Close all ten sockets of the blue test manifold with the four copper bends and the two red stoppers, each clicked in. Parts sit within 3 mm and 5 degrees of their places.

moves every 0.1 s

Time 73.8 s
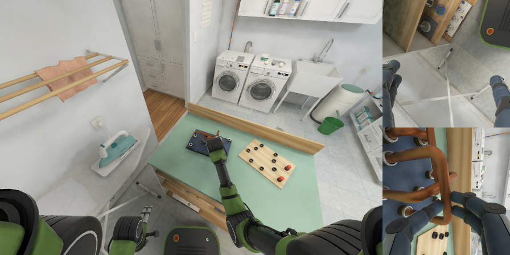C547 R546675382536546582519411541008t500488644i512513646m488513646e550657263 L446700270499590544502544410126t500575645i512426647m488426647e445630176

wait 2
R500498500500500500500t500510496i500493498m500494498
R500499499t500501500i500500499m500500499
R499498497t500499500i500502500m500502500
R497496494t500498500i500503500m500503500
R495493486t500497500i500504500m500504500
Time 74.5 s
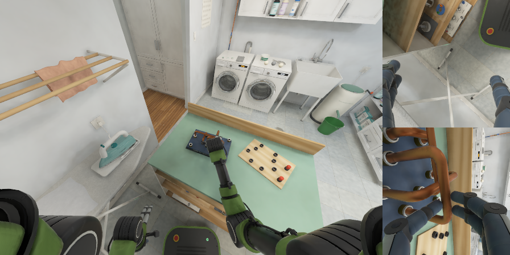C547 R546675382536546581519411542012t500486645i512515647m488515647e550657263 L446700270499590544502544410126t500575645i512426647m488426647e445630176

R495490478499499499500t500492500i500508500m500508500
R505492473496495498500t500487501i500512500m500511500
R518496472493491496500
R532502473489487495500t500492501m500506500
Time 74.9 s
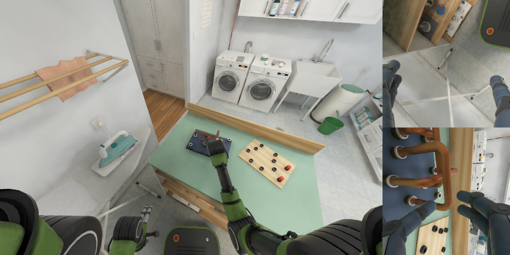C547 R547672374533548581516412545033t500475645i512525647m488525647e552658258 L446700270499590544502544410126t500575645i512426647m488426647e445630176

R541506475487484493500t500496500m500503500
R545509477486483493500
R547511478486483493500
R548512479486483493500
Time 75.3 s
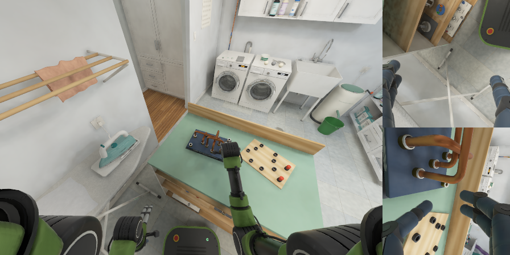C547 R560675366521558579499420560040t500471645i512528647m488528647e555659253 L446700270499590544502544410126t500575645i512426647m488426647e445630176

R549512479486483492500
R549511480486483492500
R550511479486483493500
R550511480486483493500
